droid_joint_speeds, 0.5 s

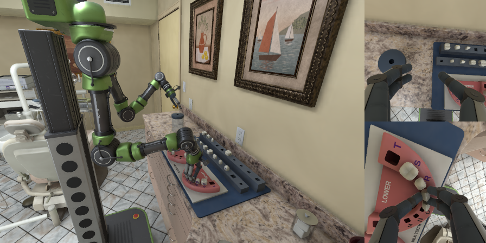R joints 21 -10 117 23 -80 134, 419 -319 68, -6 -8 -99, -90 -42 9, 6, tips 0 -13 144, 12 12 147, -12 9 144. L joints 11 9 126 47 -107 93, 548 220 268, 50 0 -87, -2 -100 -1, 52, tips 0 35 145, 12 -34 147, -12 -34 147. Torso joints 721. Base. Camera 108 -921 634, 35 86 -37, 93 -38 1

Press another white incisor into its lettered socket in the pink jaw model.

[0.00, 0.00, -0.01, 0.00, 0.01, -0.01, 1.00, 0.000, 0.007, -0.004, 0.000, -0.002, -0.001, 0.000, -0.006, -0.003, 0.00, 0.00, 0.00, 0.00, 0.00, 0.00, 0.59, 0.000, 0.000, 0.000, 0.000, 0.000, 0.000, 0.000, 0.000, 0.000, -0.001, 0.000, 0.000, 0.000]
